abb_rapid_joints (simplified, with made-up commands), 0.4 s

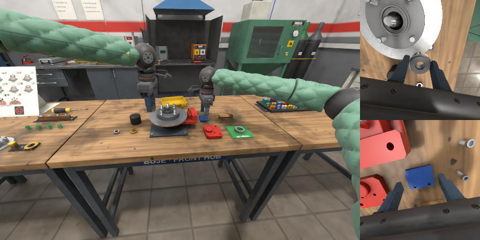R joints 97 46 -91 101 96 -93 -34, 797 -215 43, 0 0 -100, 100 -1 0, 72. L joints 127 32 -116 108 -62 77 140, 707 66 144, 0 0 -100, -96 26 0, 43. Torso joints 477. Base. Head -6 31. Camera 152 -10 409, 85 -9 -53, -10 -99 0
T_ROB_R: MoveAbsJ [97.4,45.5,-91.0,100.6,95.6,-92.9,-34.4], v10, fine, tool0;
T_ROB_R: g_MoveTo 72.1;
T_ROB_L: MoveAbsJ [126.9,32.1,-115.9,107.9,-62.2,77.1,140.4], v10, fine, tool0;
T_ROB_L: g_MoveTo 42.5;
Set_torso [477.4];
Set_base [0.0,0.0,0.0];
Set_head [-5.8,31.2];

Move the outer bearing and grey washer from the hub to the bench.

T_ROB_R: MoveAbsJ [97.3,45.6,-91.1,100.5,95.6,-92.9,-34.5], v10, fine, tool0;
T_ROB_L: MoveAbsJ [125.5,40.8,-118.6,117.4,-68.6,74.9,134.3], v300, fine, tool0;
T_ROB_L: g_MoveTo 32.7;
